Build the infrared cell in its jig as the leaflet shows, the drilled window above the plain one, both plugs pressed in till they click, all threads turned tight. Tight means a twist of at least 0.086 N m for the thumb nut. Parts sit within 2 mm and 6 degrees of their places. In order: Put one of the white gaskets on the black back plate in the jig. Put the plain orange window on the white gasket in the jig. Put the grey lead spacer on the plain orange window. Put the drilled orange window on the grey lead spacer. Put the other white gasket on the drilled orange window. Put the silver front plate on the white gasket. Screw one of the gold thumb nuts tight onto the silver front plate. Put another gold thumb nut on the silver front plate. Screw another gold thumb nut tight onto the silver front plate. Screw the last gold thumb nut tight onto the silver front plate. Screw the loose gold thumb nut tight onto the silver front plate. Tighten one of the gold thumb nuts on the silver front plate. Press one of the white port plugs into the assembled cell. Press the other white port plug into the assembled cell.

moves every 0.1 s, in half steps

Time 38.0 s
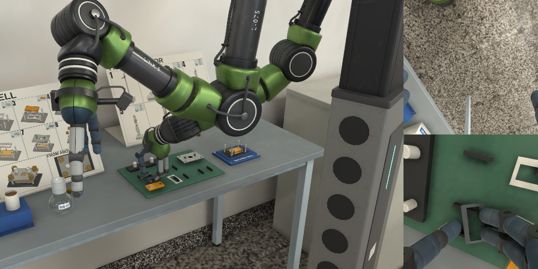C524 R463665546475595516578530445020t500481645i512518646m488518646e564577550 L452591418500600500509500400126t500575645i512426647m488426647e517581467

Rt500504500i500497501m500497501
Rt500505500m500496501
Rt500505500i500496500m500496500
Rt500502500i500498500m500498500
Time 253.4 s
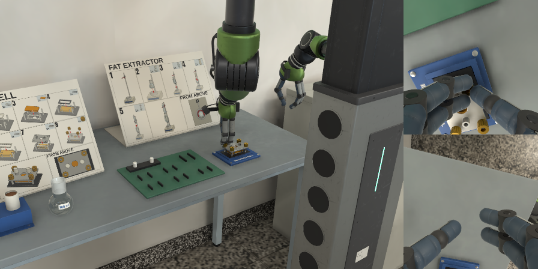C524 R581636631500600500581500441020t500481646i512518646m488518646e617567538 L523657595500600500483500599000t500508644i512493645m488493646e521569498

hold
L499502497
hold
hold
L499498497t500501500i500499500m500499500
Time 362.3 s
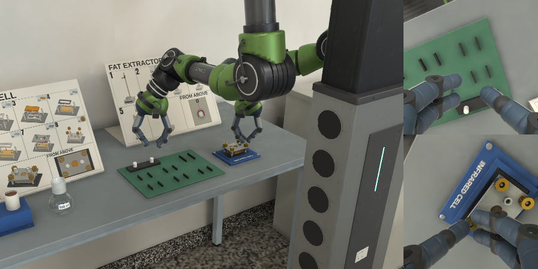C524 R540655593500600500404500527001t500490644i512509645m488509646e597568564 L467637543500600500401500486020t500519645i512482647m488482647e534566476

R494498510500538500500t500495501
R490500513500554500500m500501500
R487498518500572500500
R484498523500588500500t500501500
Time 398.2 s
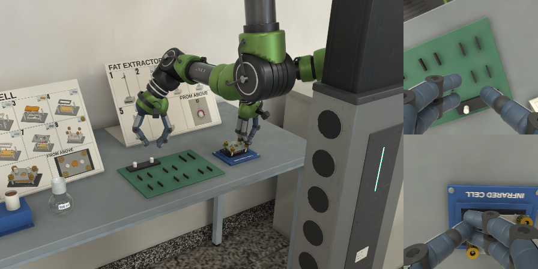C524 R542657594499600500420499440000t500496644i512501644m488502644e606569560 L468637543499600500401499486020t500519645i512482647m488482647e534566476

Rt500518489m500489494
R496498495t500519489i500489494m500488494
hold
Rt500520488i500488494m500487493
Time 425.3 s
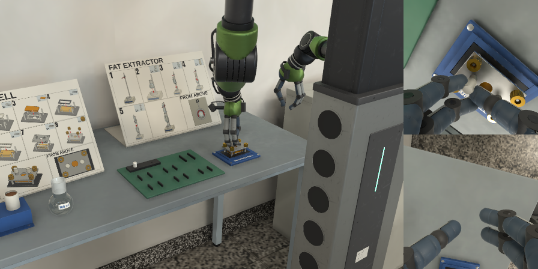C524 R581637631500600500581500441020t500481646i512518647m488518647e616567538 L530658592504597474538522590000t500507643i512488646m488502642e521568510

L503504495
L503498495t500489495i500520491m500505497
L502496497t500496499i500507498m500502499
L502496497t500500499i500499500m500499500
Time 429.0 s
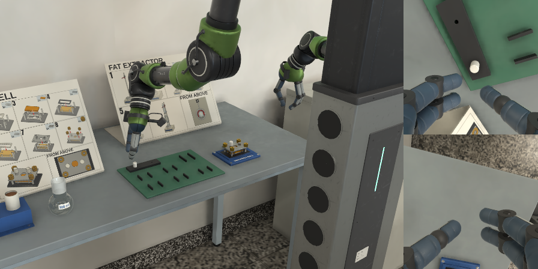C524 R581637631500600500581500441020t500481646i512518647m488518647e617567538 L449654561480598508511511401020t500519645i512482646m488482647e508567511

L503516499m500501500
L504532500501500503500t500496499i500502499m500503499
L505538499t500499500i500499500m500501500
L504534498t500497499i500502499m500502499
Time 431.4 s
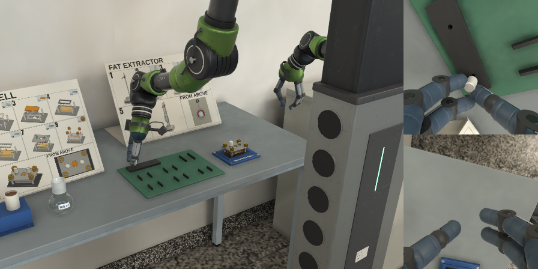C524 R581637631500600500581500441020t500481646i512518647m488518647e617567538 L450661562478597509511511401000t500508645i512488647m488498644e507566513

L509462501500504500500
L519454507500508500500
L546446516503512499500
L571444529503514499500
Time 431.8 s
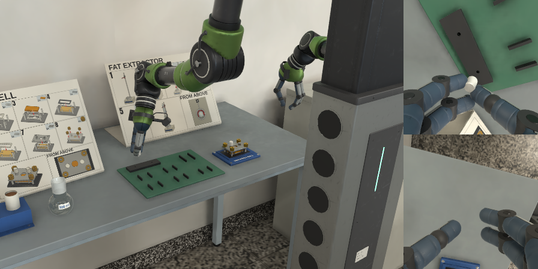C524 R581637631500600500581500441020t500481646i512518647m488518647e617567538 L454652563479597510506512401000t500508645i512488647m488498644e511568509

L597460537504514500500
L612478543504514500500
L617494546505514499500
L618500547504514498500
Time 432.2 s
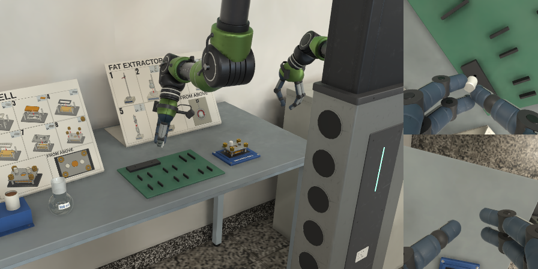C524 R581637631500600500581500441020t500481646i512518647m488518647e617567538 L473648571480597514498514401000t500508645i512488647m488498644e517569504

L618500547505514496500
L620500548505514496500
L621500547507514497500
L620502548505514499500
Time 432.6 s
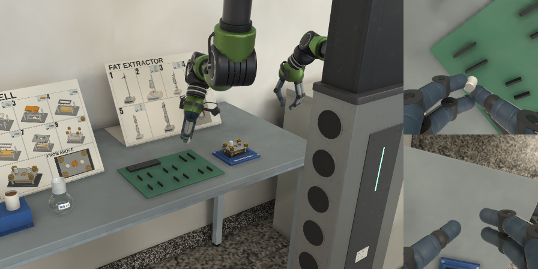C524 R581637631500600500581500441020t500481646i512518647m488518647e617567538 L493648580482597518490517402000t500508645i512488647m488498644e519569504

L621502547504514498500
L618500547505514496500
L620500548505514496500
L618502547505514496500
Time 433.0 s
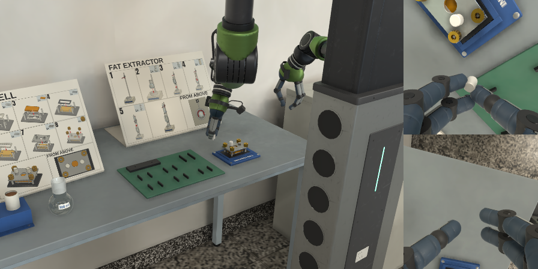C524 R581637631500600500581500441020t500481646i512518647m488518647e617567538 L514649588484596522482519403000t500508645i512488647m488498644e521568509

L617504549505514496500t500493497i500513494
L612510546505514496500
L591522535504514498500
L563530523502514497500
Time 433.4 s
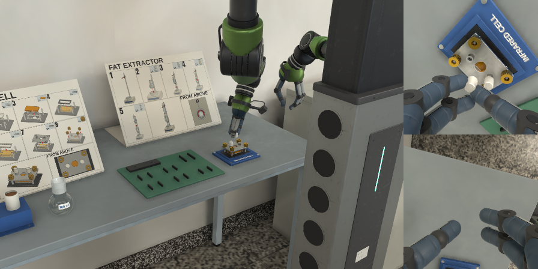C524 R581637631500600500581500441020t500481646i512518647m488518647e617567538 L532651596487596525474521406000t500508645i512488647m488498644e526566517

L533524511501510498500
hold
L503502499
hold
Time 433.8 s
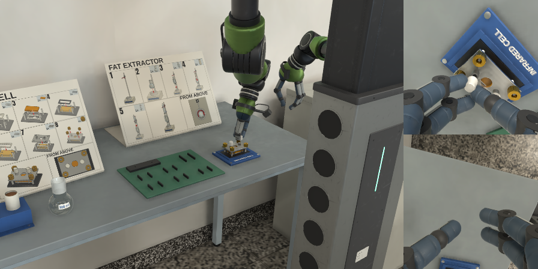C524 R581637631500600500581500441020t500481646i512518647m488518647e617567538 L535654597489596526471522407000t500508645i512488647m488498644e527565520

L499500497501500498500
hold
L498500499501500498500t500487494i500518492m500506497
L496502500500502496500t500481490i500523489m500511494
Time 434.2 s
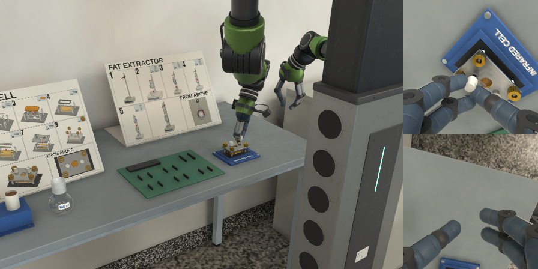C524 R581637631500600500581500441020t500481646i512518647m488518647e617567538 L535654597489596526471522407000t500508645i512488647m488499644e527566520

L496506500
L497508498t500481490i500524488
L498510499t500482490
L498512499
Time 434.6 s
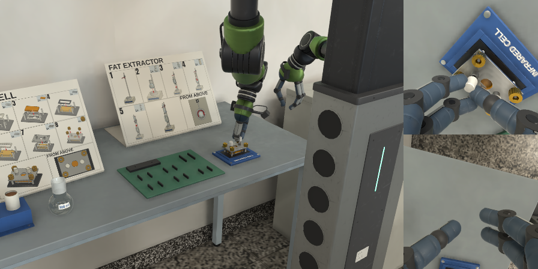C524 R581637631500600500581500441020t500481646i512518647m488518647e617567538 L534655597491596526471522407000t500507644i512488647m488501643e527565521

L500514500
L500514500
L499516497
L499518497
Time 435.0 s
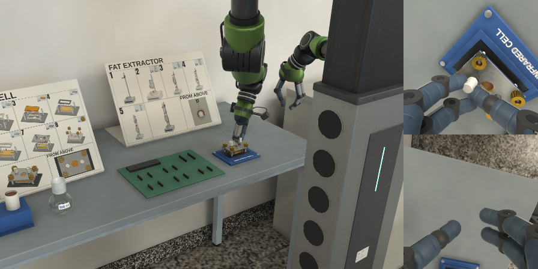C524 R581637631500600500581500441020t500481646i512518647m488518647e617567538 L534657597491596526471523407000t500506643i512488647m488501643e527565522

L499518497t500484492i500525487
hold
Lt500481490i500522491
L499514497
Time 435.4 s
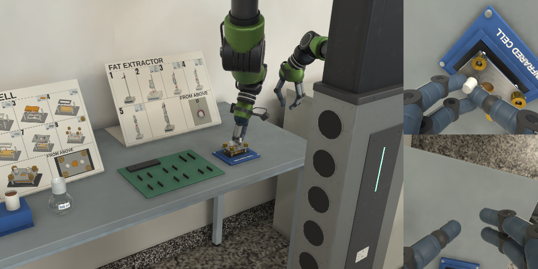C524 R581637631500600500581500441020t500481646i512518647m488518647e616567538 L534657597491596526471523407000t500505643i512487647m488501643e527565522

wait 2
L499512497
L499510497
L500506496
hold
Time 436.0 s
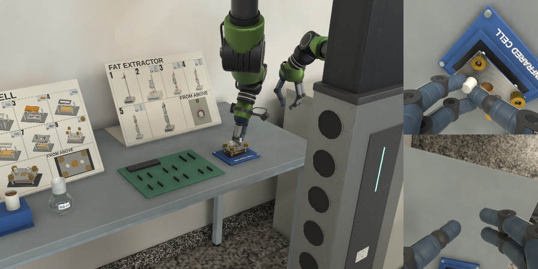C524 R581637631500600500581500441020t500481646i512518647m488518647e616567538 L534657597492596526471523407000t500505643i512487647m488501643e527565522

L499504495
L500504493500500500500
L498504492
L498504492
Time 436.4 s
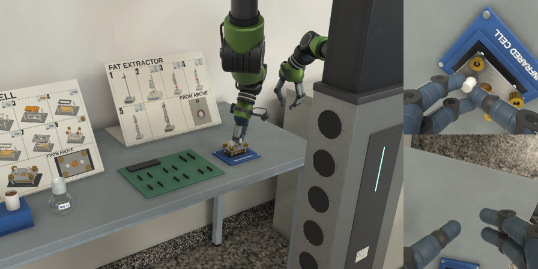C524 R581637631500600500581500441020t500481646i512518647m488518647e617567538 L534657597492596526471523407000t500505643i512486647m488500643e527565521

L498508492
L498514492
hold
hold
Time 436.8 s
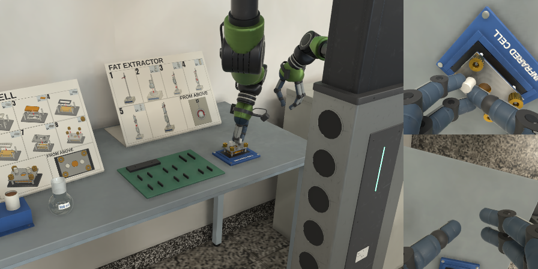C524 R581637631500600500581500441020t500481646i512518647m488518647e617567538 L534658597492596527471523407000t500504643i512486647m488500643e527565521

hold
L499508495
L497506493
L498504492
L498502492
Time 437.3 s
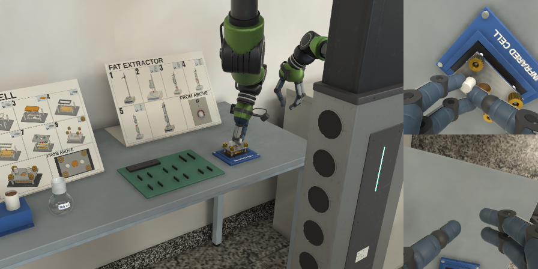C524 R581637631500600500581500441020t500481646i512518647m488518647e617567538 L534658597492596527471523407000t500504643i512486647m488500643e527565521

L496502491
L494504490
L494508490
L496512491t500483490i500524489m500509495
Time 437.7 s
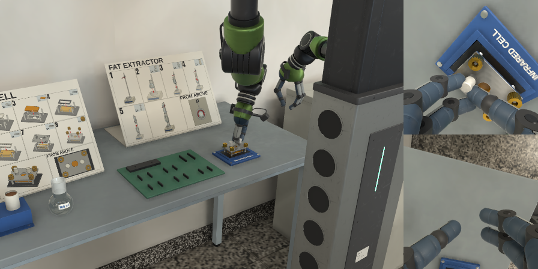C524 R581637632500600500581500441020t500481646i512518647m488518647e617567538 L534657596492596527471523407000t500504643i512486648m488500643e527566520

hold
hold
hold
L496508491
L496506491
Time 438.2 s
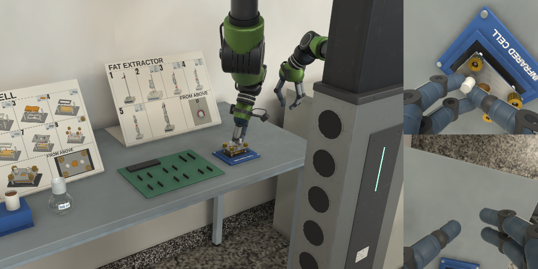C524 R581637631500600500581500441020t500481646i512518647m488518647e617567538 L534658596492596527471524407000t500504643i512486647m488500643e527566520

L495504492
L495502492
L493502491
L491504492
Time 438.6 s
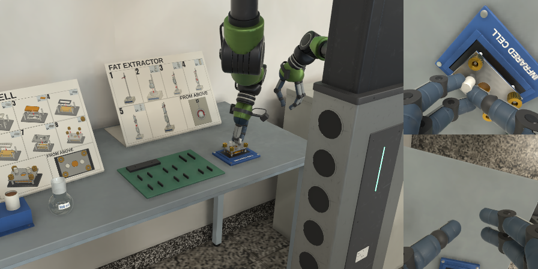C524 R581637632500600500581500441020t500481646i512518647m488518647e617567538 L534657596492596527471523407000t500504643i512486647m488500643e526566520

L491508492
L492512493
hold
hold
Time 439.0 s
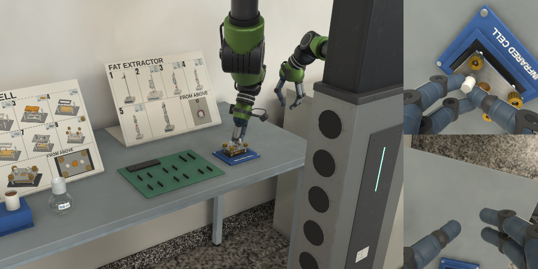C524 R581637631500600500581500441020t500481646i512518647m488518647e617567538 L533658596492596527471524407000t500504643i512486647m488500643e526566520

hold
L493514491
L493516491
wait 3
L495512492
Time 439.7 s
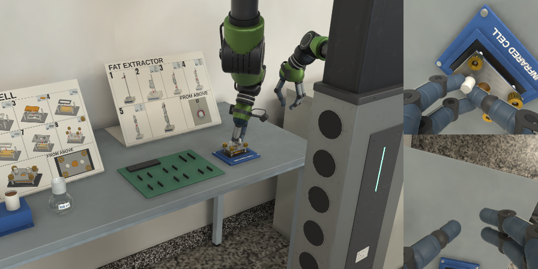C524 R581637631500600500581500441020t500481646i512518647m488518647e617567538 L533658596493596527471524407000t500504643i512486646m488500643e526566520

L499508495
L499506497
L501502498
hold
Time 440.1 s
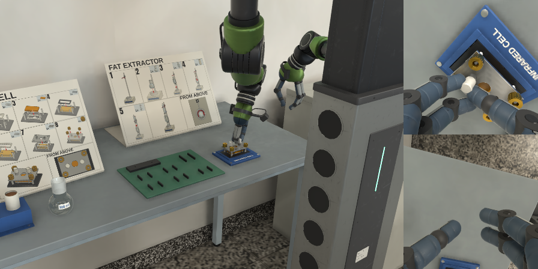C524 R581637631500600500581500441020t500481646i512518647m488518647e616567538 L534658597492596527471523407000t500505643i512486647m488500643e527565521

Li500523491
hold
hold
hold
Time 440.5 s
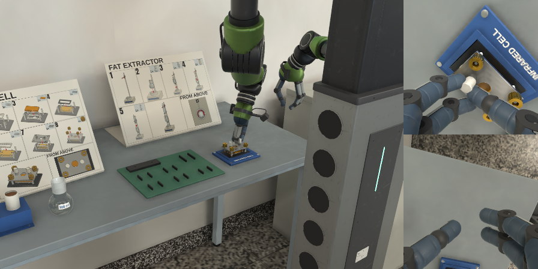C524 R581637631500600500581500441020t500481646i512518647m488518647e616567538 L534658597492596526471523407000t500505643i512486647m488500643e527565521

L499504495
hold
Lt500487493i500518494m500507497
L499502495t500495498i500506498m500502499
Lt500501500i500499500m500499500
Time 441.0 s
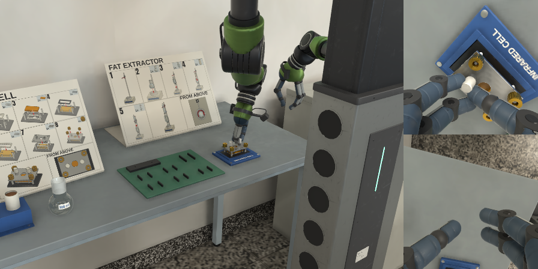C524 R581637631500600500581500441020t500481646i512518647m488518647e616567538 L534657596492596526471523407000t500505643i512485647m488500643e527565521

Lt500502500i500498500m500498500
L499500497t500503500i500497500m500497500
Lt500503500i500497500m500496500
L499496497i500497500
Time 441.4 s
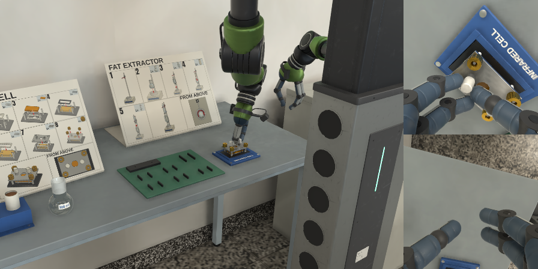C524 R581637631500600500581500441020t500481646i512518647m488518647e617567538 L534658596492596526471523407001t500508643i512484647m488497643e527565521

L499490497i500496500
L499484497
L499476497t500502500i500499500m500496501
L501468498t500507501i500499500m500490502
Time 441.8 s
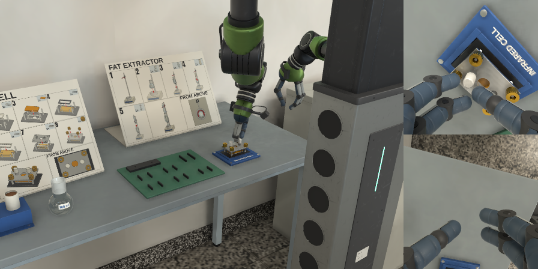C524 R581637631500600500581500441020t500481646i512518647m488518647e617567538 L534655596492596526471523407007t500510643i512480647m488493643e526566519

L501462498t500517502i500492500m500481503
L502456492t500524502i500483500m500476503
L512446477505500499500t500527501i500477500m500474502
L525438459513500498500i500483499m500479500
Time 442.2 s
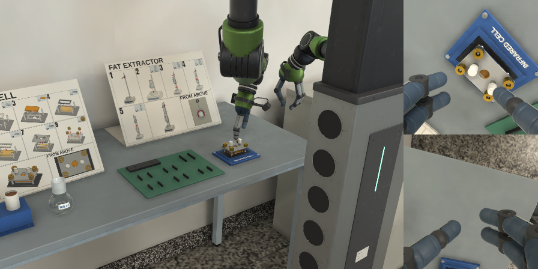C524 R581637632500600500581500441020t500481646i512518647m488518647e617567538 L535647594492596528471524407055t500537646i512463647m488467647e526567515

L534434443517500499500t500511500m500486500
L538436436519500500500
L531446444515500498500t500502500i500499500
L525460459513500498500
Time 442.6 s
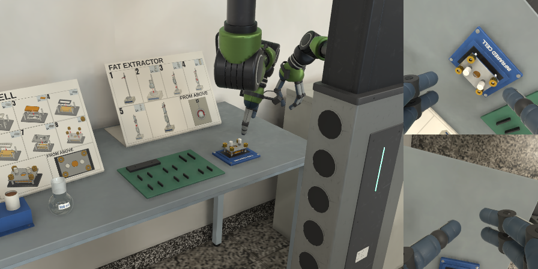C524 R581636631500600500581500441020t500481646i512518647m488518647e617567538 L540636585493593537471534410069t500544646i512457646m488458647e523569500

L514478476
L507490488
hold
hold
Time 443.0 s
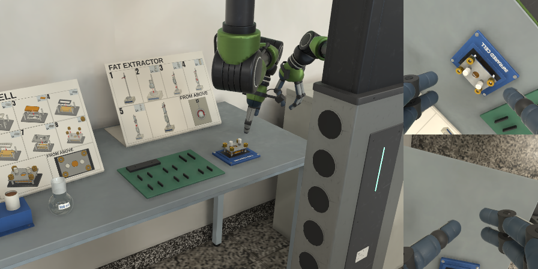C524 R581637631500600500581500441020t500481646i512518647m488518647e617567538 L542634583493592539472536411070t500544646i512457646m488457647e522569496

hold
hold
hold
hold
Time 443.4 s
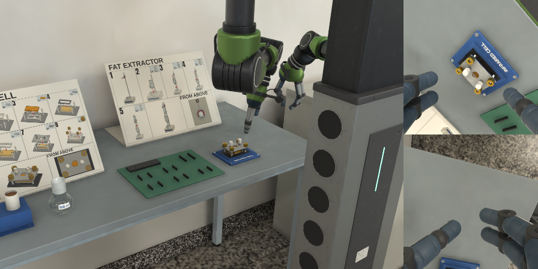C524 R581637631500600500581500441020t500481646i512518647m488518647e617567538 L542634583493592539472536411070t500544646i512457646m488457647e522569496

hold
hold
hold
hold
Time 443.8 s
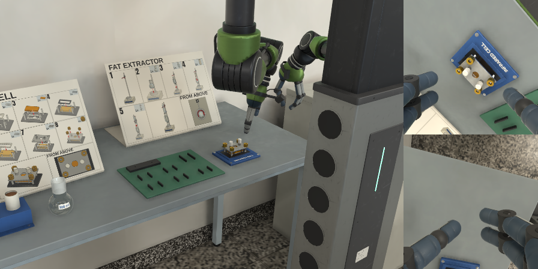C524 R581637631500600500581500441020t500481646i512518647m488518647e616567538 L542634583493592539472536411070t500544646i512457646m488457647e522569496

done
